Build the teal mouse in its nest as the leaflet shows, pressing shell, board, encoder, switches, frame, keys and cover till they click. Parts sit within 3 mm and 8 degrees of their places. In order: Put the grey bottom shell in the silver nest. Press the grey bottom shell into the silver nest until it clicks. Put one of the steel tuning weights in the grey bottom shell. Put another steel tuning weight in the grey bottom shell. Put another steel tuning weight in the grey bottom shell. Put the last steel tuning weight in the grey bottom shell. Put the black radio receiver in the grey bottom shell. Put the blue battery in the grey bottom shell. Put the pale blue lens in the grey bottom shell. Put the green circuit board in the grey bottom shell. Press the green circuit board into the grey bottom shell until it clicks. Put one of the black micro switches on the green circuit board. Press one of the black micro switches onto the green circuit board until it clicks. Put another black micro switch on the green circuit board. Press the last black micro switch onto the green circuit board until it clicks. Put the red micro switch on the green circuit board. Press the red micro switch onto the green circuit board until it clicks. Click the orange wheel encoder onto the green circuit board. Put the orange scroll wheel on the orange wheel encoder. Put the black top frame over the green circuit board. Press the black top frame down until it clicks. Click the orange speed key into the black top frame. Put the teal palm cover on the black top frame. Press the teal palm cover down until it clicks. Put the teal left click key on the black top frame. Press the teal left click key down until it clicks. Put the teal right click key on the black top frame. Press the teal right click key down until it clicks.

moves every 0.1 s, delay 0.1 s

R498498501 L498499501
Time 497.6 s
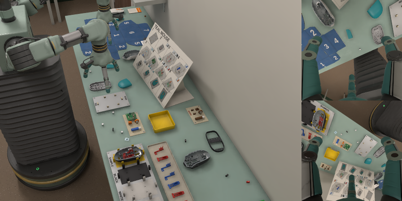C545 R453716500500600500468500595142t500418647i571541647m429541647e391663466 L443735617500600500532500405142t500582647i571459647m429459647e396680669

R498498500
R498498499500501500500
R497498496500503499500
R496497493500505499500
R494497489500507498500
R493496486500509498500
R491496483501511498500e491510488
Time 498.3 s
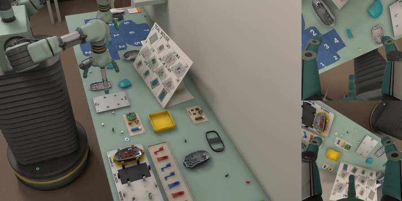C545 R452716498501600500473500596142t500418647i571541647m429541647e389663465 L443735617500600500532500405142t500582647i571459647m429459647e396680669

R490497481501514498500e490513486
R489498479501516498500e489516484
R488499478501517497500
R488500477502519497500
R487502477503520497500e488522483
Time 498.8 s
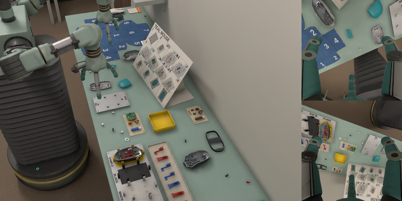C545 R449715490504600501492499600142t500418647i571541647m429541647e384669459 L443735617500600500532500405142t500582647i571459647m429459647e396680669

R487504478504521498500e488526482
R488506479504522498500e490529483
R489507482504523498500e492531484
R491509485505524498500e494534485
R492510489506524498500e499536487
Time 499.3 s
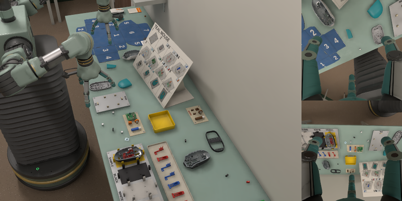C545 R444718481509599505525493597142t500418647i571541647m429541647e377682450 L443735617500600500532500405142t500582647i571459647m429459647e396680669

R495511493506524498500e502537489
R497511498507524498500e505539491
R501511503507524498500e509538494
R503510508507522498500e516537498
R506508514507519498500e521536501
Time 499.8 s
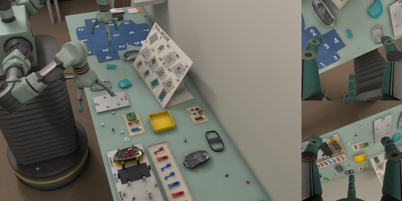C545 R444722479515598511556482581142t500418647i571541647m429541647e378698446 L443735617500600500532500405142t500582647i571459647m429459647e396680669

R509507520507513498500e525534504
R511507527507506499500e530532508
R513508533506497499500e534529513
R514508540505486499500e538525516 Le501500498
R514507547503474499500e541519520 Le501501498
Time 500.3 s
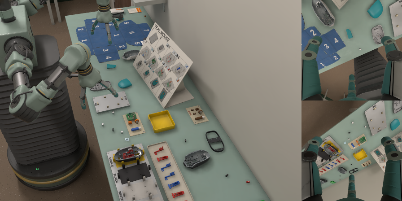C545 R449726488519597518564474572142t500418647i571541647m429541647e390710449 L443735617500600500532500405142t500582647i571459647m429459647e396679670

R513505553501464498500e545513524
R512502557499456497500e546505528 Le501500498
R509500558497451496500e544498530 Le501501498
R506497557496448495500e542492531 Le501502498
R504494555496448494500e539487532 Le501502498
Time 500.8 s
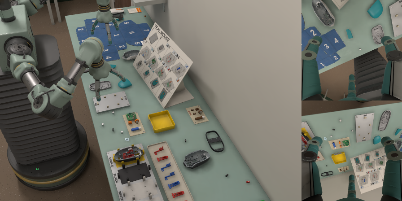C545 R454728508510596526524473593142t500418647i571541647m429541647e404713457 L443735617500600500532500405142t500582647i571459647m429459647e396679670

R502491551495449494500e536481533
R499489547494451494500e531478531
R498487543493454494500e528476531
R496486538493458494500e524474530
R496485534492461495500e520471529
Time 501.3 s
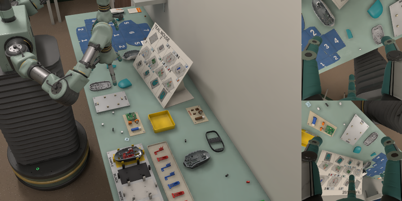C545 R455725530500598520449482584142t500418647i571541647m429541647e420704472 L443735617500600500532500405142t500582647i571459647m429459647e396679669

R495485529492464495500e516470527
R495485525492468496500e512471524
R495486520493472496500e509474521
R495487517493475497500e507476519
R496488514494479498500e505478517
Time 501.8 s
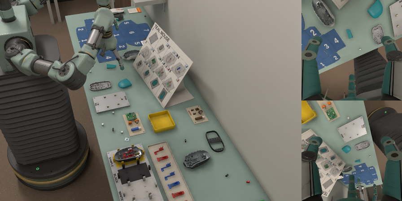C545 R454720540499600509415494552142t500418647i571541647m429541647e425692481 L443735617500600500532500405142t500582647i571459647m429459647e396680669

R496490511494482498500
R497491509495486498500
R497493506496489499500
R497494504497493499500
hold
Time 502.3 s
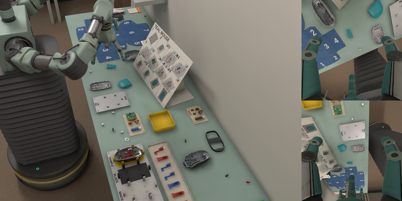C545 R453717544500600501405499532142t500418647i571541647m429541647e426685485 L443735617500600500532500405142t500582647i571459647m429459647e396680669

hold
hold
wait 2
R498498502
R497497502
hold
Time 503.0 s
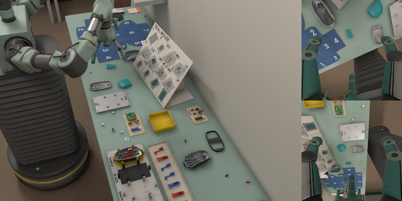C545 R453716544500600500405500530142t500418647i571541647m429541647e426685486 L443735617500600500532500405142t500582647i571459647m429459647e396680669

hold
hold
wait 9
R497502503500495500500t500502500i498499500m502499500 L495499505
R494507506500489500500t500511500i491495500m509495500 L491499511500499500500
R490516511500477500500t500512500i490494500m510494500 L483498522500498500500
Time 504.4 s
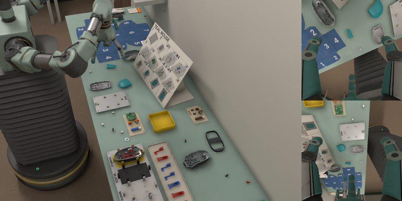C545 R452717545500600500403500526140t500422647i567539647m433539647e426685486 L442735618500600500532500405142t500582647i571459647m429459647e395680671

R486525516500466500500t500510500i491495500m509495500 L475498534500497500500
R482536522500454500500t500505501i496498501m503498501 L466498546500497500500
R479544526500444500500t500515502i477487502m523487502 L459499556500496500500
R476550528500438500500t500499499i498499499m502499499 L454499562500495500500
R476553529501436500500t500498498i502501498 L452499565500495500500
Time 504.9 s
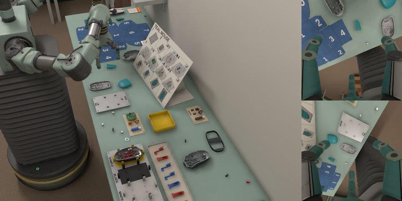C545 R447730552500600499404500471102t500439648i550529649m450529649e429690487 L431735634500600500536500407142t500582647i571459647m429459647e387679685

R475553529501435500500t500501499i498499499m502499499 L451499566500495500500
R475554529501435500500t500500499i504502499m496502499 L451500566500495500500
R475553529500435500500t500499500 L451501565500495500500
R476553528500436500500i506503499 L451503565500495501500
R478553525500442500500 L451510565500495501500
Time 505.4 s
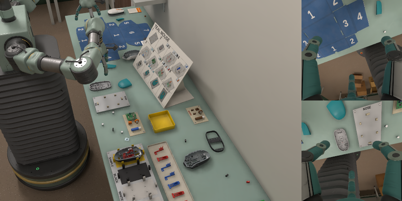C545 R437752564500600500465500406113t500435647i555532647m445532647e434700493 L412735661501600500543499410142t500582647i571459647m429459647e364681708

R481552522501450500500 L451518565500495501500
R485548516501462500500 L452529564500496500500
R490541511501474500500 L454537562500496500500
R494530505500486500500 L458545556501496500500
R497520502 L464548547501496501500
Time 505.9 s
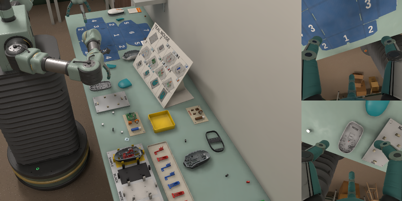C545 R431773572500600500526500404116t500434647i557533646m443533647e439711502 L392747690501600499549499413142t500582647i571459647m429459647e330694724

R499510500500498500500 L473544534
L482538522
R500501498 L490527511
L495518504
L498509500
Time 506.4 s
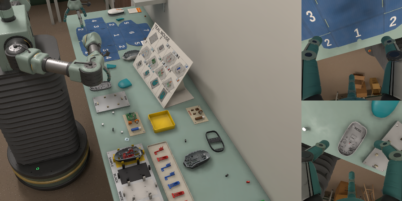C545 R431776572500600500528500404116t500434647i557533646m443533647e439713503 L385762700500600500551500414142t500582647i571459647m429459647e319703726

hold
hold
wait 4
R500499498 L499497498
hold
R500499498
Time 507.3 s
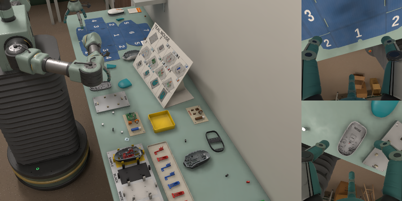C545 R431776572500600500528500404116t500434647i557533646m443533647e439713503 L384764700500600500551500414142t500582647i571459647m429459647e319704726

R500499498
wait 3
R500500500
R501502502
R503506504501501500500
R504511505501502500500
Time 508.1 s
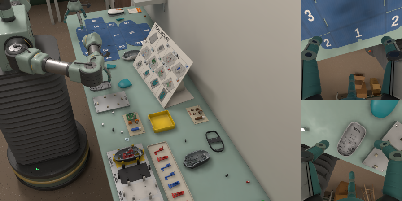C545 R431777572500600500528500404116t500434647i557533646m443533647e439713502 L384763700500600500551500414142t500582647i571459647m429459647e319703726

R504517504
R503521503
R502524502
R500525501
R499523499
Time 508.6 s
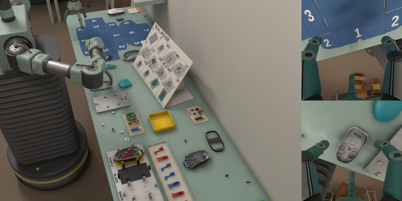C545 R433785574500600501526501404116t500434647i557533646m443533647e439717504 L384763700500600500551500414142t500582647i571459647m429459647e319703726

R499519499
R499513499
R499508499
hold
R499501499
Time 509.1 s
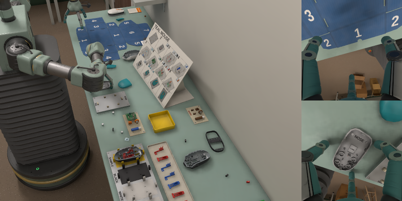C545 R433792574500600501526501404116t500434647i557533646m443533647e439722504 L384763700500600500551500414142t500582647i571459647m429459647e319703726

hold
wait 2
R500500499
R500501499
R500502499
R499502499
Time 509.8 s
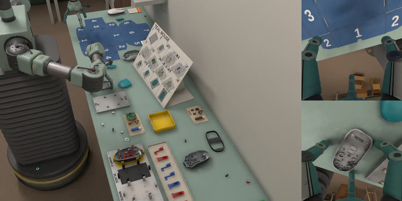C545 R433793574500600501526501404116t500434647i557533646m443533647e439723504 L384763700500600500551500414142t500582647i571459647m429459647e319704726

R499503499
R499503499
R499504499
R499499499
hold
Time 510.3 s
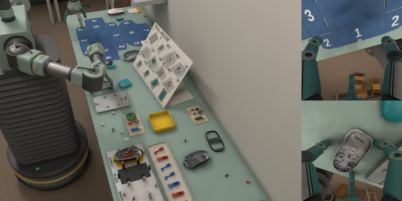C545 R433793574500600500526500404116t500434647i557533646m443533646e439723505 L384763700500600500551500414142t500582647i571459647m429459647e319703726

hold
Rm499500500
hold
hold
Rt500523500i491495500m499501500
Rm514492500
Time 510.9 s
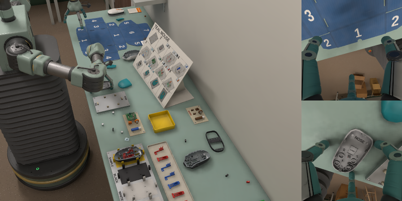C545 R433793574500600500526500404116t500434647i557533646m443533646e439723505 L384763700500600500551500414142t500582647i571459647m429459647e319704726

Rm515491499
Rt500518496m513492499
Rt500520494i497498501
Rt500522493i496498501
Rt500523491i495495501
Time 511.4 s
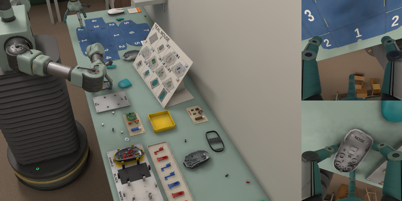C545 R433793574500600501526501404089t500459645i550531646m453532646e439723505 L384763700500600500551500414142t500582647i571459647m429459647e319703726

Rt500521493i493491500
Rt500517497i492486501
Rt500512501i491480500
hold
hold
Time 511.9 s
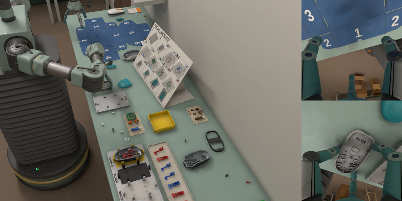C545 R433793574500600501526500404089t500460646i550531647m453534645e439723505 L384763700500600500551500414142t500582647i571459647m429459647e319703726

hold
hold
R499496499
R499491499
R501482495
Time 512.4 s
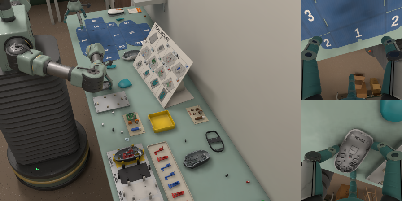C545 R433792574500600501526501404088t500458648i551528647m454533646e439723504 L384763700500600500551500414142t500582647i571459647m429459647e319704726

R505474488
R512471476
R518473463500499500500
R525480448500498500500
R530488438
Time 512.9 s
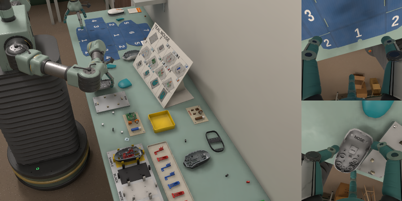C545 R437783566500600501527501404088t500458648i551528647m454533646e437717498 L384763700500600500551500414142t500582647i571459647m429459647e319703726

R530495437500498500500
R528498442499498500500
R521501455
R515502469
R508505482500499499500
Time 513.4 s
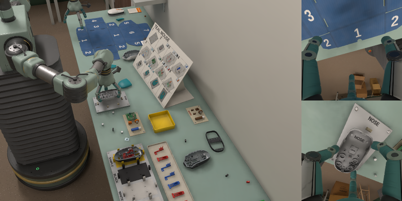C545 R449782542500600500530500404088t500458648i551528647m454533646e425713477 L384763700500600500551500414142t500582647i571459647m429459647e319703726

R503507492
hold
R500503499
hold
hold
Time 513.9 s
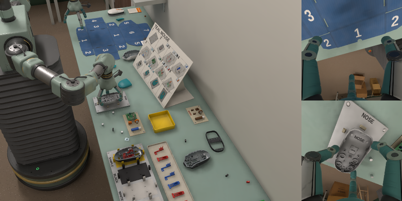C545 R450784540501600500530500405088t500458648i551528647m454533646e424714475 L384763700500600500551500414142t500582647i571459647m429459647e319703726

hold
R499499500500501500500
R499500502501503500500
R498501503502505500500
R498503504502506500500
R498504503
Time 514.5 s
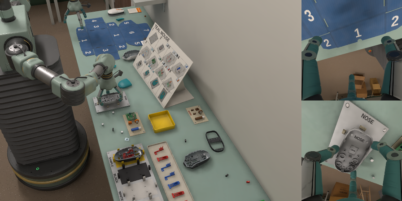C545 R450784541501600502527501404088t500458648i551528647m454533646e424714475 L384763700500600500551500414142t500582647i571459647m429459647e319703726

R499505501
R500506500501501500500
R500506500
R499505500
R499503499
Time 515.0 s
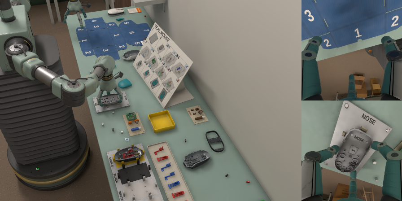C545 R450787542500600503524503403088t500458648i551528647m454533646e424716475 L384763700500600500551500414142t500582647i571459647m429459647e319703726

R499502499
R499502499
R499502500
R499502500
R499502500
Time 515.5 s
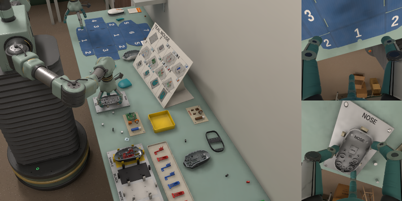C545 R450789542500600503524503403088t500458648i551528647m454533646e424717475 L384763700500600500551500414142t500582647i571459647m429459647e319703726

R499502499
hold
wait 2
R499500500t500499499i498500500m503495500
R499499500t500500499i499500500m501499500
R499495500t500499500i501500500m499501500
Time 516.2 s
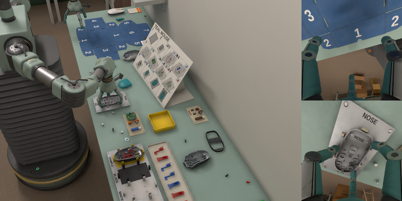C545 R450789542501600503524503403089t500457648i551528647m454532646e424717475 L384763700500600500551500414142t500582647i571459647m429459647e319703726

R499491500t500499500i502500500m498502500
R500487499499500500500t500498500i503501500m496502500
R501486498497500500500t500494500i505503500m495502500
R501489498t500480500i511508500m488503501
Ri508506500m491500501
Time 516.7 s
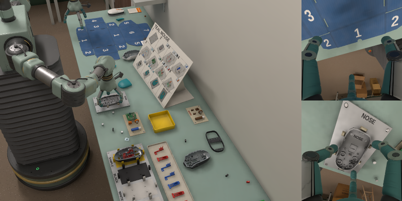C545 R450786541500600501524501403100t500451648i556530647m450535646e424715476 L384763700500600500551500414142t500582647i571459647m429459647e319703726

Rt500487499i503503500m495498501
Ri497499499m500497500
Ri495498499
hold
Rt500526500i483491500m517490500
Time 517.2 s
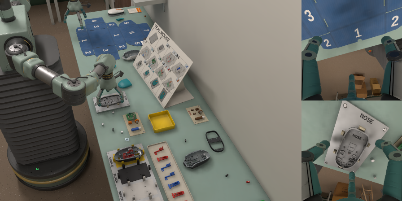C545 R450785541500600500524500403116t500435647i558533646m443533647e425715476 L384763700500600500551500414142t500582647i571459647m429459647e319703726

Rt500528500m516490500
hold
hold
hold
hold
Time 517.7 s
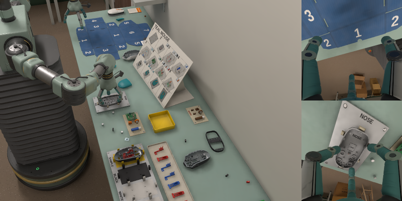C545 R450785541500600500524500403075t500462647i543525647m458524647e425715476 L384763700500600500551500414142t500582647i571459647m429459647e319703726

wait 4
R499500499
R500501499
R500502499
R500502499
R499503500
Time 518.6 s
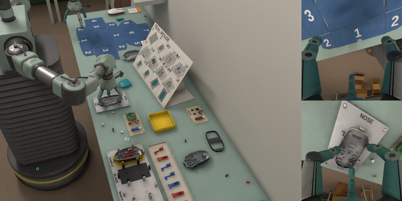C545 R450786541500600500524500403074t500462647i542525647m459524647e425715476 L384763700500600500551500414142t500582647i571459647m429459647e319703726

R499503500
R499503500
R499504499
R499505499m501500500
R499506499m502499500
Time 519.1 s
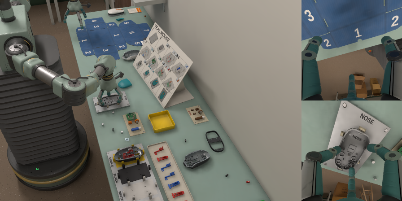C545 R450787541500600500524500403073t500463647i542525647m459524646e425716476 L384763700500600500551500414142t500582647i571459647m429459647e319703726

R499508499
R499509499t500499499m502498501
R499511498i500499500m503497502
R499512498t500498500m503496503
R499513498
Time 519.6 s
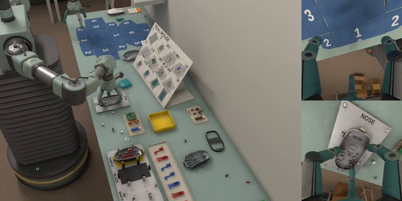C545 R450787541500600499524499403073t500463645i542525647m459525646e425716477 L384763700500600500551500414142t500582647i571459647m429459647e319703726

R499515498
hold
Rt500499502m500498501
R499511498t500500502i499499500m500497501
R499506498t500500503i498499501m500496502
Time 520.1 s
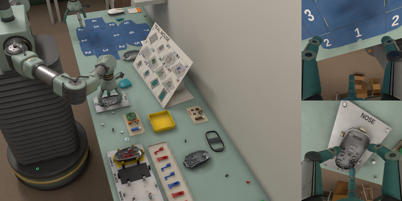C545 R450788541499600498524498403073t500463646i542525646m459525646e426716478 L384763700500600500551500414142t500582647i571459647m429459647e319703726

R499500497m500494503
R499496497t500498502i498497501m500493503
R498496498t500498500i499498500m500492502
R498497499t500500497i501500499m500500498
R498498499501500499500m501503496
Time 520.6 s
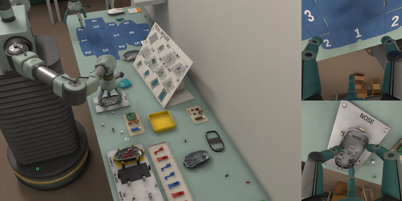C545 R450787541499600499524500403071t500462648i541523647m459520648e425716477 L385763700500600500551500414142t500582647i571459647m429459647e319704726

Rm500505497
Rt500500501m499502500
Rt500500501
R499497500t500500494i492496495m511493490
R499494500t500505489i489494491m510494491
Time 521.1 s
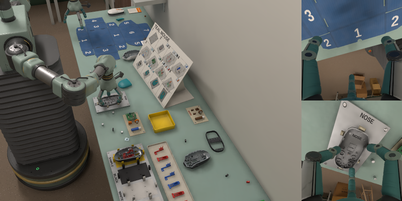C545 R450787541500600500524500403073t500462647i542524646m460524646e425716476 L384763700500600500551500414142t500582647i571459647m429459647e319703726

R500489498t500506487i489494489m512493488
R501484494t500508492i489494491m510494494
R504484484500501500500i490494494m509494496
R507488472t500504499i491495497m506497499
R512494458500502500500m505497500
